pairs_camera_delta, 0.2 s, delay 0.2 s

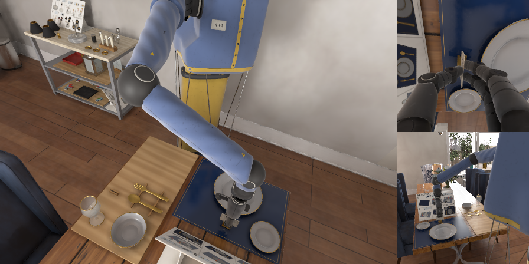R 138 369 940, -7 68 73, 41 -65 64, 0, tips 0 -10 176, 15 9 178, -15 9 178. Camera 1758, 10 -70 -70

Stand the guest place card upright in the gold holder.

position x=-2 y=+3 z=+2 rotation rx=+4.1 ry=+0.5 rz=-1.8 thumb thumb_x=+0 thumb_y=+7 thumb_z=-3 index index_x=+0 index_y=-5 index_z=-2 middle middle_x=+0 middle_y=-5 middle_z=-2
